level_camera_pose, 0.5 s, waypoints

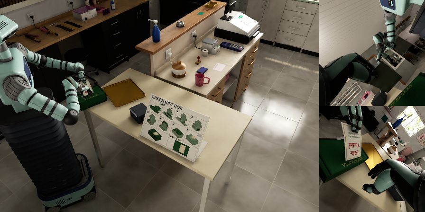R -545 1090 1379, 0 100 0, 65 0 76, 26, tips 12 20 104, 17 58 106, 3 59 105. L -599 1073 1539, 44 53 -73, -22 85 49, 0, tips 13 -35 104, 17 -44 104, 3 -43 105. Base. Camera 2113, -1 65 76, 100 2 0
R364772595500600500565500576026t500500500i500500500m500500500 L350768635544553427478585549000t500500500i500500500m500500500 B500500500

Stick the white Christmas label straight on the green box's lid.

Rt500500499i500501500m500500501 L350768635543553427479585549000t501492496i500505499m501505497
